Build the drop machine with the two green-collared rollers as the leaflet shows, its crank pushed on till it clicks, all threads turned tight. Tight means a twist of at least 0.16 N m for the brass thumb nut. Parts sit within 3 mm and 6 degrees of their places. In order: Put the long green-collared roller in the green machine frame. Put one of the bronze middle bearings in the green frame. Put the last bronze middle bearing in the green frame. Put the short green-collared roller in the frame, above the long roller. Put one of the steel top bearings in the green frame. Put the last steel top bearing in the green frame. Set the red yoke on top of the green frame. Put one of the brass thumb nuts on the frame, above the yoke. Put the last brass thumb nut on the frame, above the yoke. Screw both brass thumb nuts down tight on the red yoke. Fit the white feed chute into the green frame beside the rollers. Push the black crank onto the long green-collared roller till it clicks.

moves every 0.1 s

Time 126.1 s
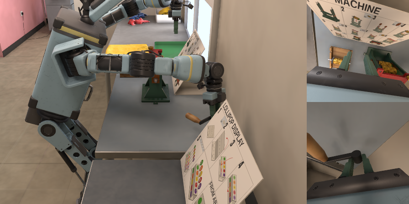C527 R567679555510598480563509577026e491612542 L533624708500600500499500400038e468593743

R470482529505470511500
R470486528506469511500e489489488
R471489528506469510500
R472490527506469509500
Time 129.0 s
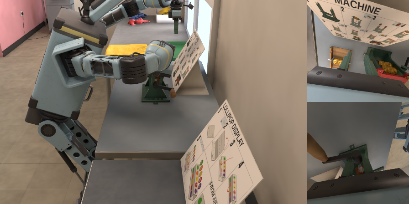C527 R503667619480593532402479500026e482611531 L533624708500600500499500400038e468593743

R502497513500501488500
R502497513500501490500
R502499510500501493500
R501500508
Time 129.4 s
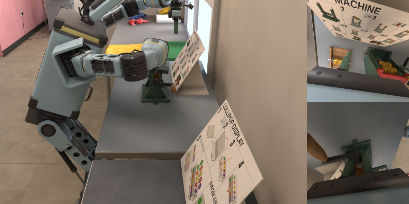C527 R503666624494594532400493501026e483609532 L533624708500600500499500400038e468593743

R500500508
R500499508500500499500
R501499508
R501499509
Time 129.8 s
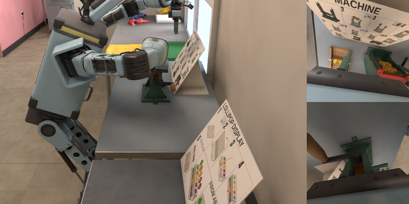C527 R503666627495594532400494502026e485609535 L533624708500600500499500400038e468593743

R501499508
R500498505
hold
hold
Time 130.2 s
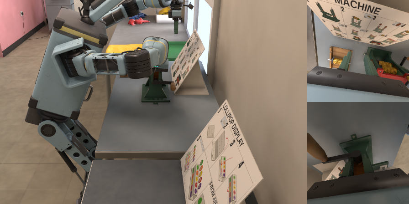C527 R503666630495594533400494502026e487609537 L533624708500600500499500400038e468593743

hold
R500498501
R501498504
R501498506e503495506
R501498506e502495504
